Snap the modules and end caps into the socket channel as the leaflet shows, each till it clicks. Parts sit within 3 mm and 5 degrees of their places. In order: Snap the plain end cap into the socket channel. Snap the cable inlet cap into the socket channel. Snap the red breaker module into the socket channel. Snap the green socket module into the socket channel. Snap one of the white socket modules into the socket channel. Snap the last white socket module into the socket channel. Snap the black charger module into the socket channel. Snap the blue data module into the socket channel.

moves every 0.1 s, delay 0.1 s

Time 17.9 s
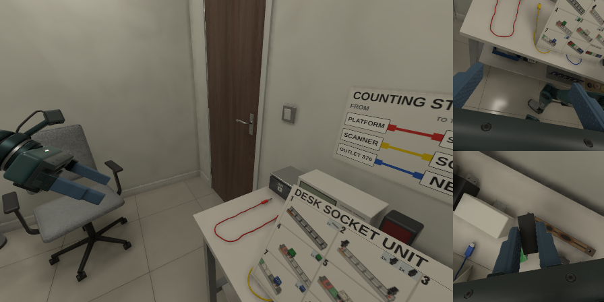C525 R662587294515589544595500467020e621511209 L437557326572565522548476416110e376566258

hold
R500500500
hold
B496500498
B488500494
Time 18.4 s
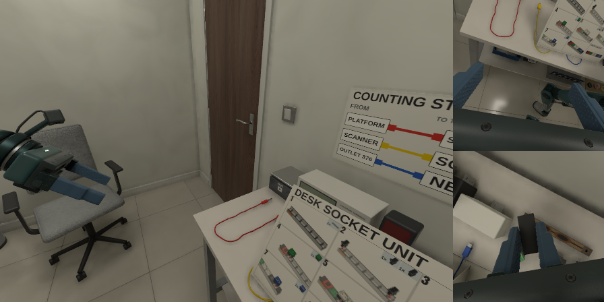C525 R663587294515589544594500467020e621511209 L437557326572565522548476416110e376566258

B478499490
B468499486
R500500499501500500500 B460499482
B452499478
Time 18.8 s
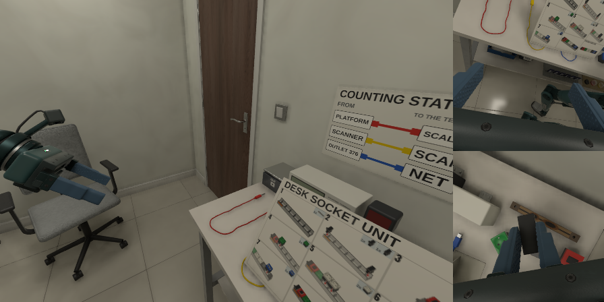C525 R663587294515589544594500467020e621511211 L437557326572565522548476416110e375566259

R500499499 B445499475
B439499472
B435499470
B432499469
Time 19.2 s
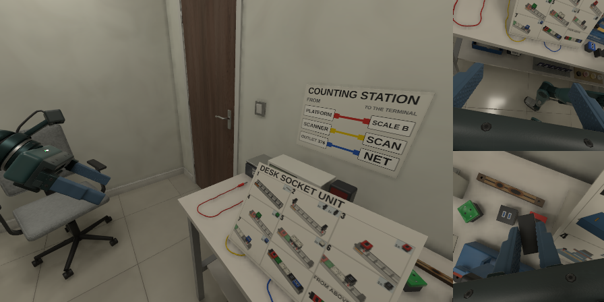C525 R663587294515588544594500467020e620511213 L437557326572565522548476416110e375566260

B429499468
B428499467
B428499467
B430499468
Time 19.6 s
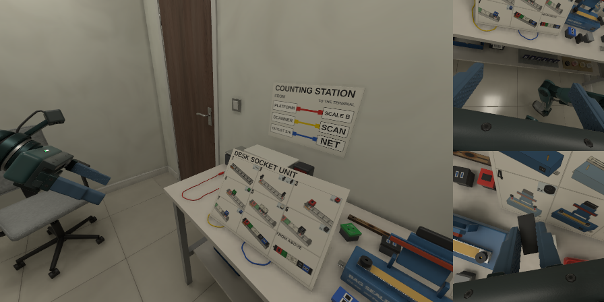C525 R663587294515588545594500467020e620511214 L437557326572565522548476416110e375566260

B434499470
B438499472
B443499474
B450499477
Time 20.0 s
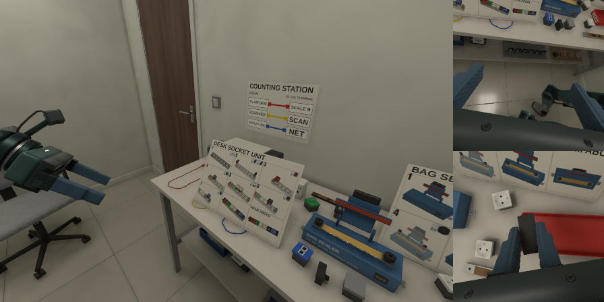C525 R663587294515588545594500467020e620511212 L437557326572565522548476416110e375566260

B457499480
B466499484
B475499488
B484499493
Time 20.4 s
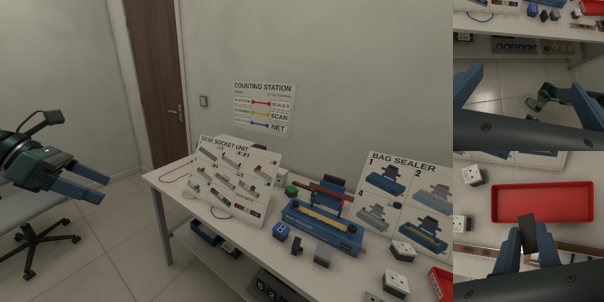C525 R663587294515588545594500467020e621511210 L437557327572565522548476416110e375566259

hold
hold
hold
hold
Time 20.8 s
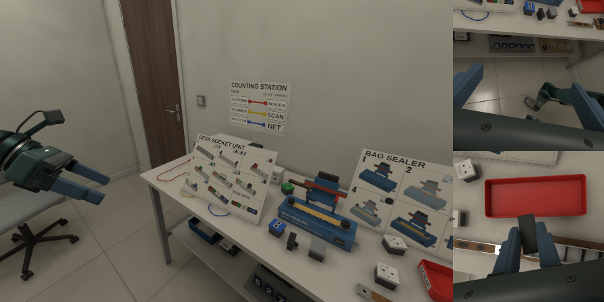C525 R663587294515588544594500467020e621511208 L437557326572565522548476416110e376566258

hold
R504503494500501500500
R510506489501502500500
R517510480502503499500
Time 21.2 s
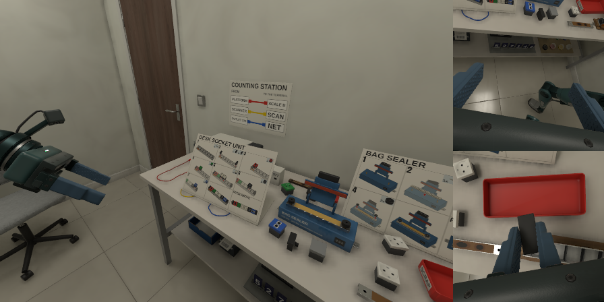C525 R664587293516588544594500466020e621511208 L437557326572565522548476416110e376566258

R523513473503505499500
R527516467503506499500
R530518463503506498500
R531519461502506498500
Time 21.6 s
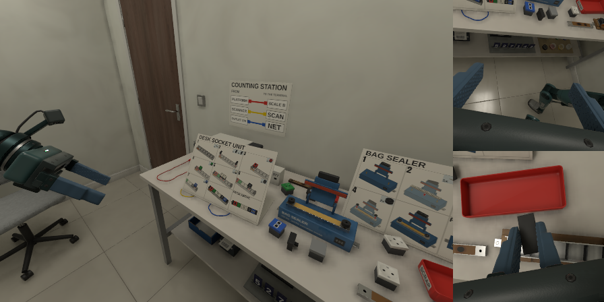C525 R674593281520586547592501460020e620515202 L437557326572565522548476416110e376566258

R532518461502507498500
R532518462502507498500
R531518462503507498500
R531519462503507498500
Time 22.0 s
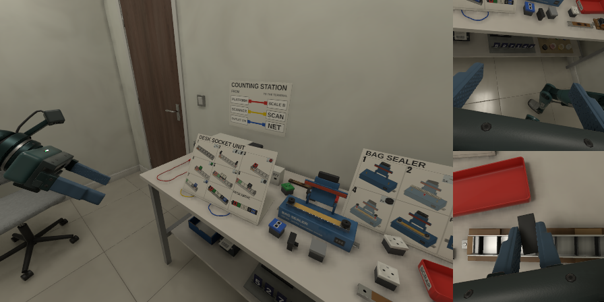C525 R688601265527584548587500451020e620524195 L437557326572565522548476416110e376566258

R531519461502507498500
R531518462502507498500
R531517462502507498500
R528516466502507498500
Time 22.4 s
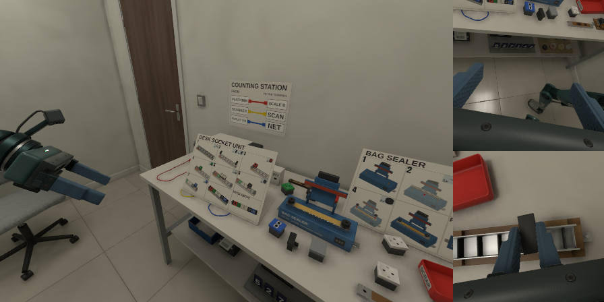C525 R701609249534581549582500443020e620535191 L437557326572565522548476416110e376566258

R524514471502506498500
R517510479501504499500
R511506486500503499500
R506503493
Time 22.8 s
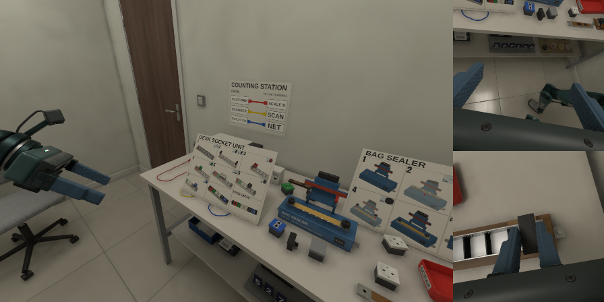C525 R710614239538579548578500437020e621545191 L437557326572565522548476416110e376566258

hold
hold
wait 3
R500499501
hold
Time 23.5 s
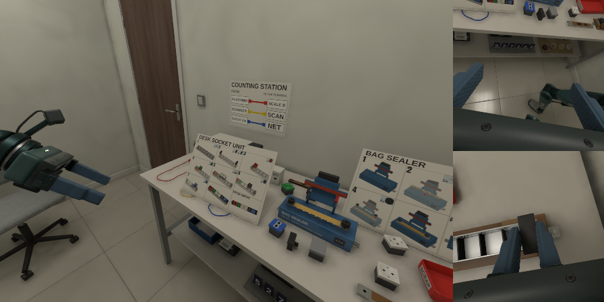C525 R711615237539579547577500436020e621546191 L437557326572565522548476416110e376566258

hold
hold
R503505502501500501500
R504511503502500502500
R503515503
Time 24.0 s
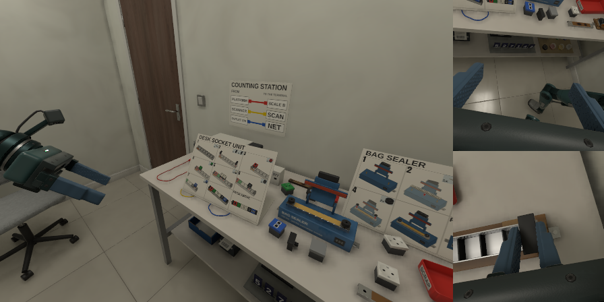C525 R711615238539579548577500436020e622547192 L437557326572565522548476416110e376566258

R501515501501500500500
R500515500
R500515500
R500514501
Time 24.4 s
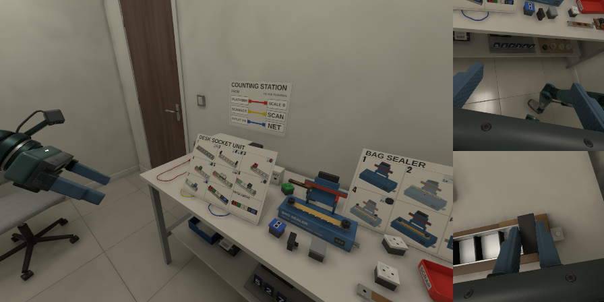C525 R712622239538578549577502436020e623552194 L437557326572565522548476416110e376566258

R500514501
R500513500
R500513500
R500512500
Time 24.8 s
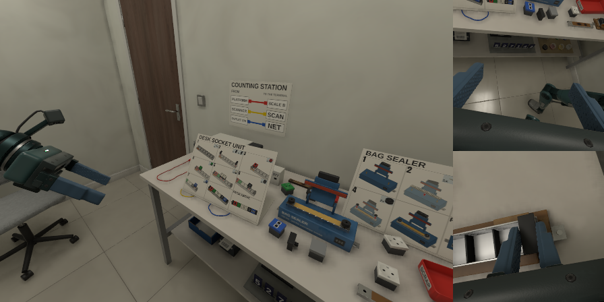C525 R712627239538578549577502436020e623556195 L437557326572565522548476416110e376566258

R499511500
R499511500
R499512500499500502500
hold
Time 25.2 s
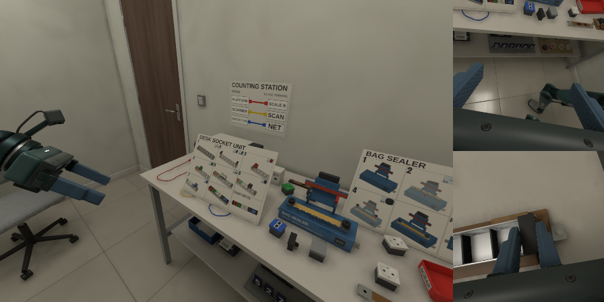C525 R713629239540577550577502436020e624558195 L437557327572565522548476416110e377566258

R499511500
R499510500
R499505500
R499500500
R499498500e500499499
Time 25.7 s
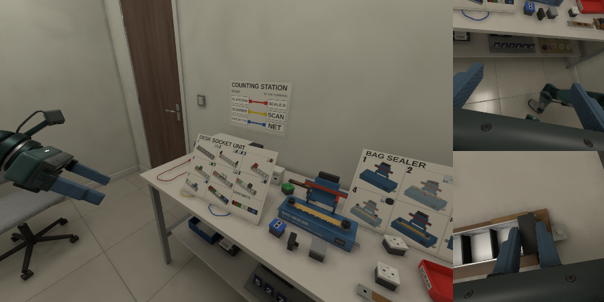C525 R712629239539578549577502436020e623558195 L437557326572565522548476416110e376566258

R499496500
R500495500
hold
hold
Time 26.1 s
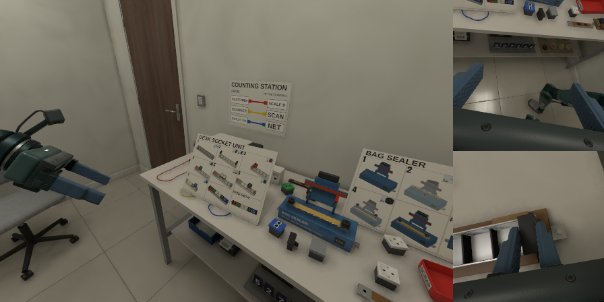C525 R712628239538579548577502436020e623557195 L437557326572565522548476416110e376566258

hold
R499503500
R499506500
R499504500
R500500500500500500514
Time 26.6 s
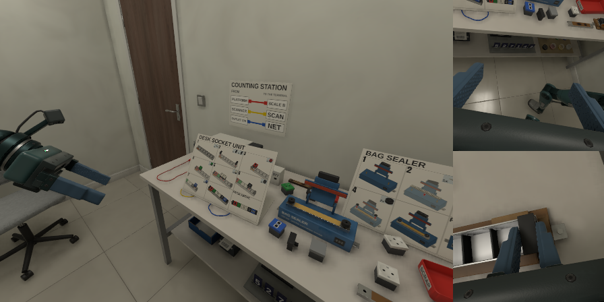C525 R712629239538578549577503436020e623558195 L437557326572565522548476416110e376566258

hold
hold
hold
R500499500
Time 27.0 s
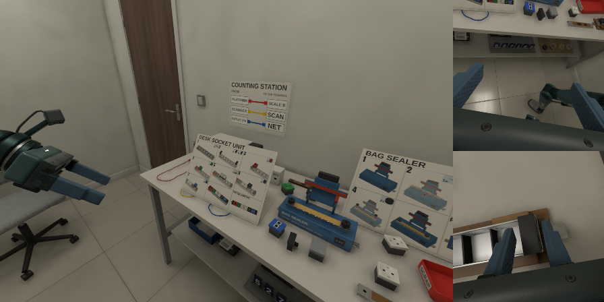C525 R712629239538578549577503436034e623558195 L437557326572565522548476416110e376566258

R500494500
R499489501
R496487504500498500500
R492489509500496500500
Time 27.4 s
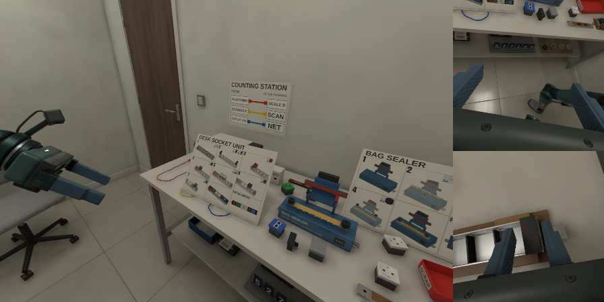C525 R712626239538578549577503436034e623556194 L437557326572565522548476416110e376566258

R484492519499493500500
R475494529499490500528
R466496537500487500500
R462498541500485500500
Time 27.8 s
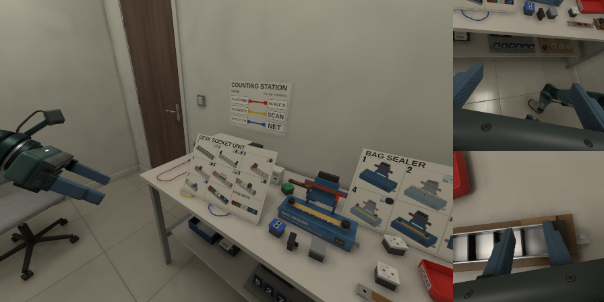C525 R703622248532579552584502446040e622551192 L437557326572565522548476416110e376566258

R459501543500484501500
R458501542500484501500
R456500540501485500500
R456499538501485500500
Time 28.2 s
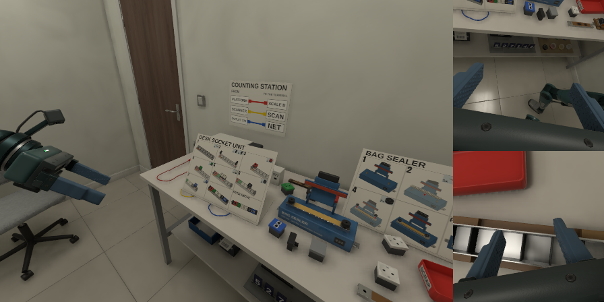C525 R686622266520579558594502466062e622547192 L437557326572565522548476416110e376566258

R454499537501485500500
R453499537502485500500e502498503
R453499535502486500500e504500506
R453499535502486500500
